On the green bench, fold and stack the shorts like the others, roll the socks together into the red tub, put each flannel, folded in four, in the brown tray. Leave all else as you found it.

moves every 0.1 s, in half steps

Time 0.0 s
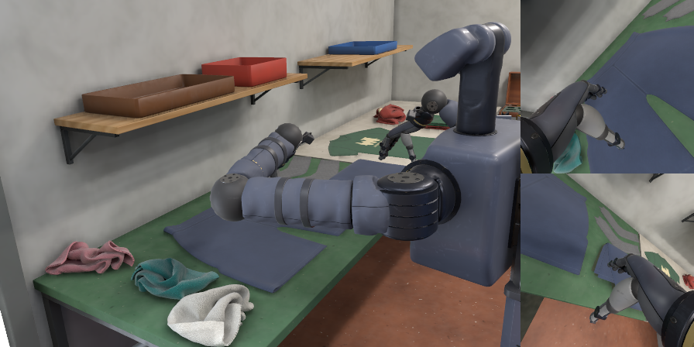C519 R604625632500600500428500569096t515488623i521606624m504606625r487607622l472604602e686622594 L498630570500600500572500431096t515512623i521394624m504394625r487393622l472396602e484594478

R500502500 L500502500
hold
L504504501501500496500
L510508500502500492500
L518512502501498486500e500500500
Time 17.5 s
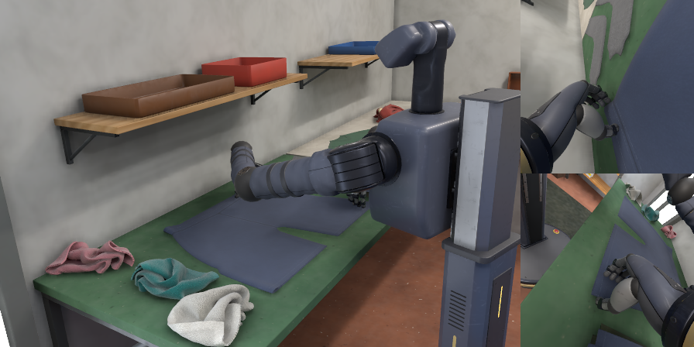C519 R579660632500600500438500422046t515516624i521577625m504577625r488578622l472581609e670620648 L474660666462591516460500408047t515484624i521423625m504422625r488421622l473420609e489616559

Rt500506499i500497500m500499500r500494500l500494500 Lt500493499i500503500r500506500l500506500
R500508502t501517497i500492499m500496500 L498510500t501482497i500509499m500505499
Rt502527494i500486498m500493499r500495500l500494500 Lt502471492i500515497m500508498r500506500l500504500
Ri500486498m500493499r500496500l500496500 Lt502476493i500516497m500508498r500504500l500503500
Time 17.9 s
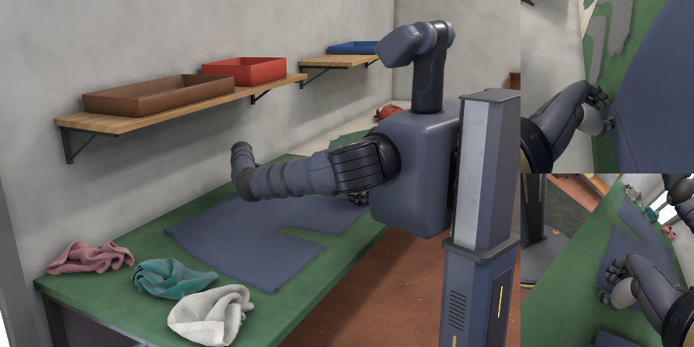C519 R579660632500600500438500422020t516536621i521570624m504572624r488572622l472574609e670620648 L474660666463591517460500408018t516463620i520432624m504428624r488427622l472425609e489616559

Rt501518495i500486497m500492499r500495500l500495500 Lt502483495i500513498m500508499r500505500l500505500
Rt500504500i500491499r500493500l500494500 L498506500t500498501i500505500r500506500l500506500
Rt499496503i500496500r500494500l500494500 L498506500t499506504i500501501m500503501r500506500l500506500
R502508500t499491504i500499501m500499501r500494500l500494500 L498508500t499509504r500506500l500506500
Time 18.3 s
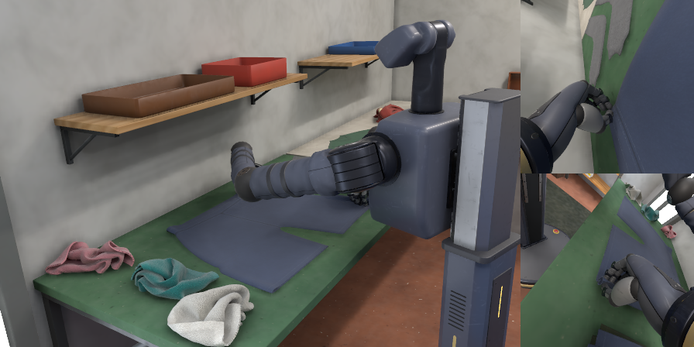C519 R579661632500600500438500422007t516542620i521562624m504566623r488565622l472567609e670620648 L474660666463591516460500408006t516458620i520439623m504434624r488434622l472432609e489616559

Rt499492503m500499501r500495500l500495500 L498510500t499508503i501499501m500501501r500505500l500505500
Rt499494502i500500501l500496500 Lt499507503i501498502r500504500l500504500
Rt500495502 L498512500t499506502
Rt500496501i500501501m500500501r500499500 Lr500502500l500502500
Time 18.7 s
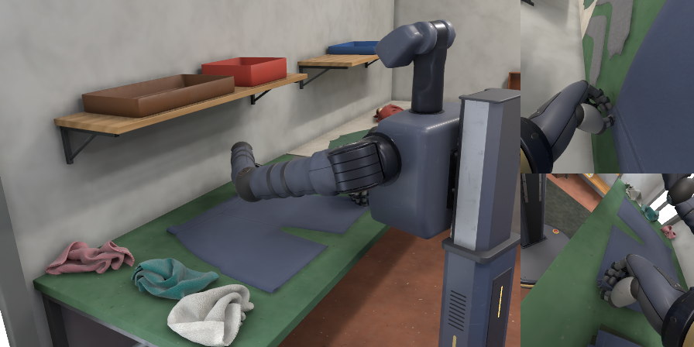C519 R579661632499600500438500422014t515534623i521562625m504565624r488561622l472563609e670620648 L474660666462591517460501408013t515466623i521440624m504435624r488439622l472437609e489616559

Rt500496501i500502501r499500500 Lt500504501i500496501r499500500l500500501
Rt500494501i500505501m500502501r500504500l500505500 L498514500498500500500t500506501i500493501m500497501r499496500l500496500
Rt500492501i500507501m500504501r500509500l500509500 Lt500509501i500491501m500495501r500491500l500491500
Rt500492501i500508501m500505501r500509500l500509500 Lt500509501i501490502r500491500l500491500
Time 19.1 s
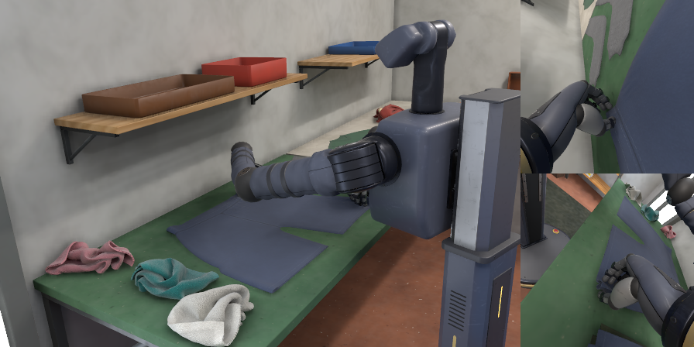C519 R579660632499600500438500422023t515527624i520564625m504566625r488567622l472569609e670620648 L474660666463591517460501408021t515471624i520438623m504432625r487434622l472431609e489616559

Rt500495500i501508501m500505501 Lt500508501i501489502
R500508500i501508501m500505501 L498514500t501507501i501489502
Ri501508501 Lt501506501i501488503
Rt500502500i501504501m500502501r500499500l501499500 Lt501502501i501490503m500501500r500501500l500501500
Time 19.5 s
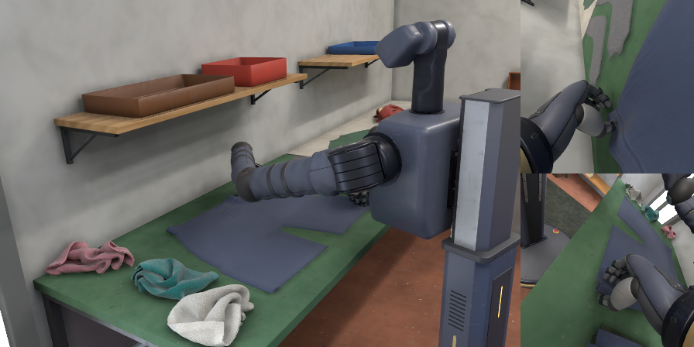C519 R580660632500600500438500422030t515524624i521569625m504570625r487570622l472572609e670620648 L474660666462591517460501408029t515477624i521435624m504430626r487430622l472428610e489616559

Rt500506499i500499500m500499500r500494500l501494500 Lt501497500i501495502r500506500l500506500
Rt501515497i500493499m500496499 Lt501488498i500501500m500503499
Rt502523493i499488497m500494498 Lt501481495i500505498m500505498r500506500l501506500
Rt502521493i500488497m500494498r500498500l500498500 Lt499500500i500498501m500501500r500501500l501501500
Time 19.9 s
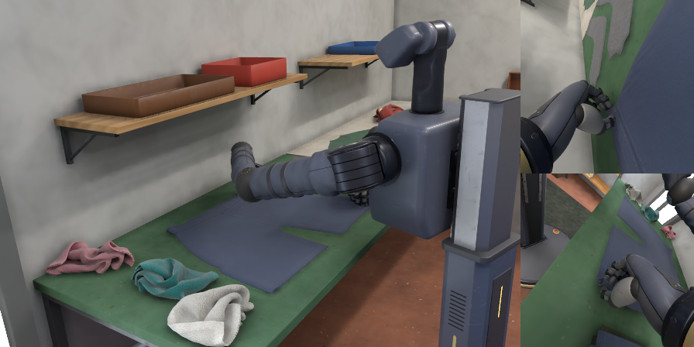C519 R579661632500600500438500422007t516541620i521562624m504565624r487565622l473566609e670620648 L474660667463591517460501408013t516463622i520436624m504434624r487436622l472434610e489617559

Rt502522490i499486495m500493498r500497500l500498500 L496514499t500503501i501499501r500502500l500502500
R500508502t501512495i500490497m500495499r500497500l500497500 Lt501496499i501503500m500502500
Rt501507497i500491498m500496500r500497500l500497500 L495514497t502481494i500509498m500506498r500502500l500502500
R500508502t500504500i500493499m500498501r500497500l500497500 Lt502480493i500511497m500507498r500502500l500502499
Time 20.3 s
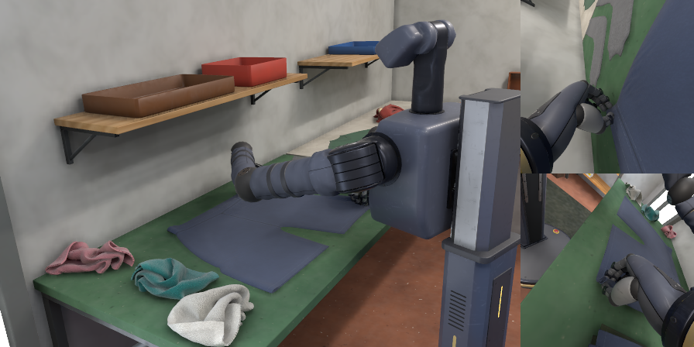C519 R579661632500600500438500422000t517546619i521561624m504562623r487561622l473563609e670620648 L474660667463591517460501408003t516456620i520440624m504437624r487438622l472436610e489616559

Rt500499501i500495500l500497500 Lt501489496i500509498m500504499r500502500l500502500
Rt499497502i500497500r500497500l500497500 Lt500501501i500503500r500503500l500503500
Rr500497500l500497500 Lr500503500l500503500
Rt499496502i500498500m500500501 Lm500501501r500503500
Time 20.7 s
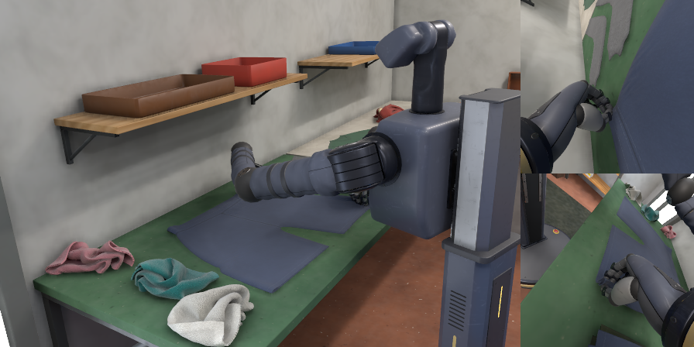C519 R579661632500600500438500422003t516542621i521560624m504561624r487558622l473560609e670620648 L474660666463591517460501408000t516454619i520443624m504440623r487441622l472439609e489617559

Rt500504499i500495499m500498500 Lt501491497i500508498m500504500l500502500
Rt501513495i500490497m500496499r500499500 Lt502488495i500510497m500505499r500502500l500502500
Rt503526487i499483494m501492497r500499500l500499500 Lt504477487i500517493m500508497r500502500
Rt504530483i499480492m501491496r500498500 L496514499t504478487i499518492m500508497r500503500l501503500
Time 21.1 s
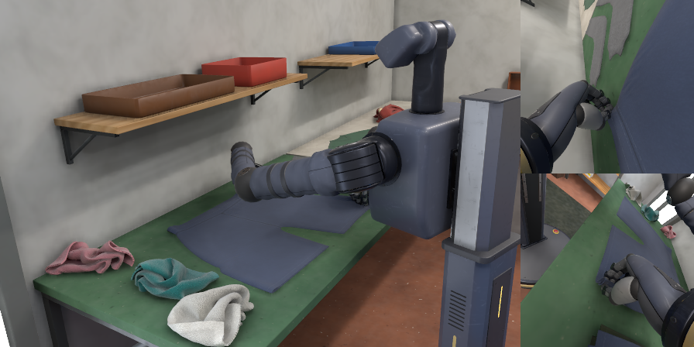C519 R579660632500600500438500422000t516544621i521558625m504559624r487557622l473559609e670620648 L474660667463591517460501408000t516448618i522443624m504445623r487443622l472441609e489616559

Rt505532481i499479491m501490496l500498500 Lt505477485i499520491m501507497
Rt505533480i499478490m500489496r500498500 Lt505478486i499521491m501507498r500502500l500503500
R500504502500500500500t505533479r500498500l500498500 L500504502500500500500t501512507i504500502m500500503r500504500l500504500
Ri498477490m500488495r500498500l500498500 L500504502t501510507i505502501r500505500l500505500
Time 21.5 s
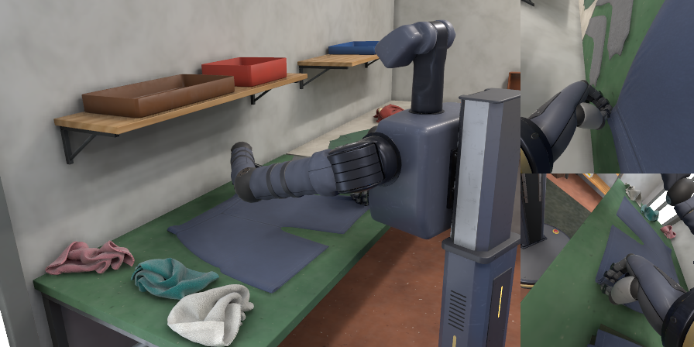C519 R579660632499600500438500422000t517544622i521559625m504559625r487555622l472557609e670620648 L474660667463591517460501408000t515450620i519442626m504447624r487447622l472445609e489617559

Rt505534479m501488495r500498499 Li503504501m500502502r500506500l500505500
Ri498476489 Lt500503503i501506500m500505500r500505500l500505500
Ri498475489m501488495r500498499l500499500 Lt500497501i500506500m500506500
Rt505534478m500487494 Li500508499m500506500
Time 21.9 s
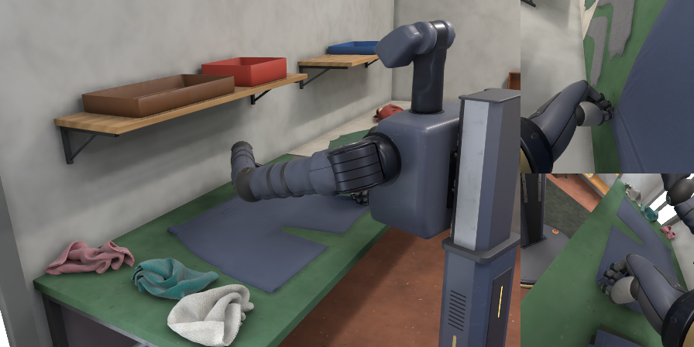C519 R579660632499600500438500422000t517544622i522559625m505559625r487554621l472555609e670620648 L474660667463591518460501408000t515457625i521446627m504449626r487452622l472450610e489616559

Rr500498500l500499500 Lt501493498m500503499
Rt504535478l500499500 Lt503475490i499517494m501509496
Rm501487494 L497506497t502479492i499514495m501506496r500499500l500499500
Ri497474488 L495498495t502490496i500508497m501503498r500498500l500497500
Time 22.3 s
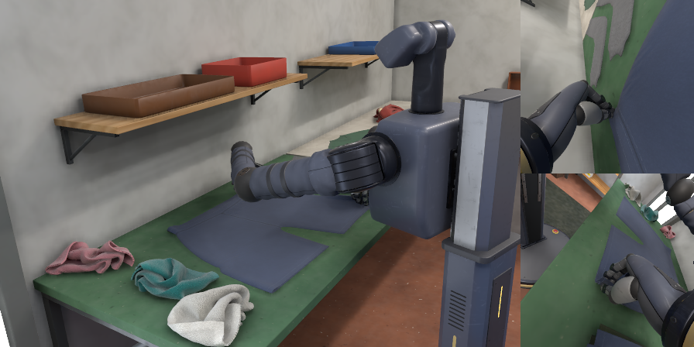C519 R579660632499600500438499422000t517544622i522559626m504558625r487553622l472554609e670620648 L474660667463591517460501408000t514455625i521449626m504452626r487452622l472451609e489616559

L495490495t501504499i500497500m500494499r500492500l500492500
L495484495t501510500i500493500r500490500l500490500
Rl500499500 L495486495498502498500t501506500i500495500m500493500r500493500l500493500
Rr500499500 L495490495495504493500t501509500i500492500m500491501r500494500l500493500
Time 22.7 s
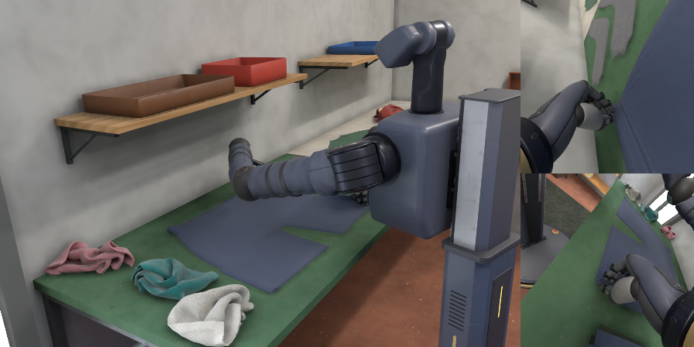C519 R579660632499600500438500422000t517544622i522558626m505558625r487553622l472553609e670620648 L473657665464592516459500409003t515463625i521445626m504445625r487443622l472441609e488615558

L495492495494504490500t500505499i500494499m500493500r500495500l500495500
L497492495494506490500t500509500i500490500m500491500r500491500l499492500
L497494497495506493500t500505500i500494500m500495500r500494500l500494500
Rt504536477 L497494497495504493500t500508500i500491500m500492500r500493500l500493500
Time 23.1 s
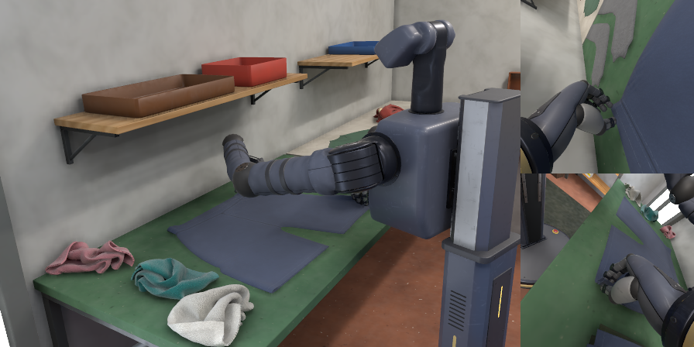C519 R579660632499600500438500422000t517544622i522558626m505558625r487552622l472553609e670620648 L472655664471595514456500410020t515471625i521435626m504436625r487435622l472433609e488613559

L497498497495504493500t500506500m500494500r500494500l501494500
L498498498495504493500t500509500i500491500m500491500r500492500l500492500
L498500498495504493500t500506500i500495500m500495500
L500500498497504493500t500512500i500489500m500488500r500488500l501490500
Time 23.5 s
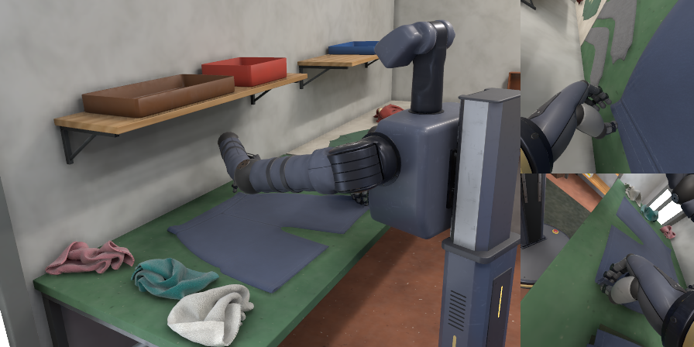C519 R579660632499600500438500422000t517544622i522558626m505558625r487552622l472553609e670620648 L472654663476596512453499412037t515479624i521427626m504427625r487427622l472425609e489611561

Lt500511500i500490500m500490500r500489500l501489500
hold
L498502500498500500500
Ll500499500
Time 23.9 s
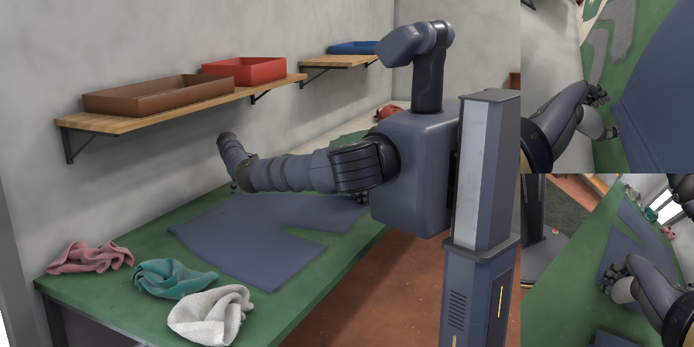C519 R579660632499600500438500422000t517544622i522558626m505558625r487552622l472553609e670620648 L472654663477597511452499412057t515489624i521417626m504418625r487417622l473414609e490611562

hold
hold
L500506498502500500500
L500512492504500499500
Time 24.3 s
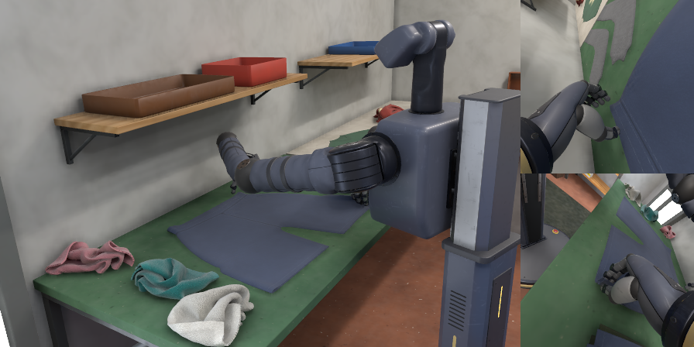C519 R579660632499600500438499422000t517544622i522558626m505558625r487553622l472553609e670620648 L472655663477597512452500412057t515490624i521417626m504417625r487417622l473414610e489611562

L499516487505502497500
R500506500 L501516486505502497500
L501514486505500497500
L501514488507500497500
